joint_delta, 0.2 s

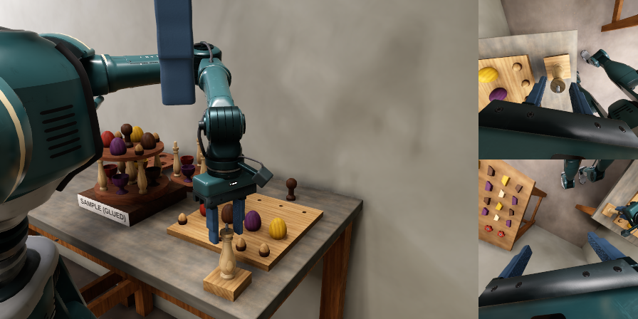R joints 6 133 27 112 -37 97 -146, 297 -291 456, 0 0 -100, 0 100 0, 110. L joints 94 23 -105 113 -92 76 30, 362 41 123, 0 0 -100, -87 -50 0, 45. Torso joints 465. Base. Camera 303 -603 492, 12 94 -33, 99 -13 -1

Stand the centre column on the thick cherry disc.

L500500500500500500500472
